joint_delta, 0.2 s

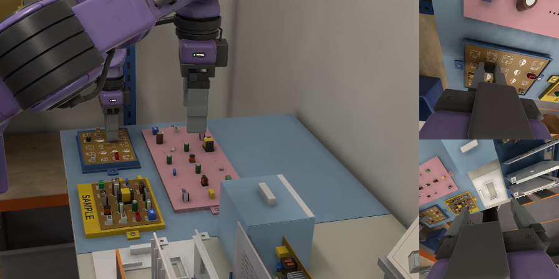R joints 154 54 49 114 90 112 -153, 413 -240 1115, 0 0 -100, -28 -96 0, 94. L joints 144 11 -5 125 -11 -22 6, 397 296 835, 0 0 -100, -9 -100 0, 23. Torso joints 722. Base. Camera 106 -1045 1484, 35 83 -44, 93 -36 4

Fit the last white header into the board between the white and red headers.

L508500500504502495501511 B500500500
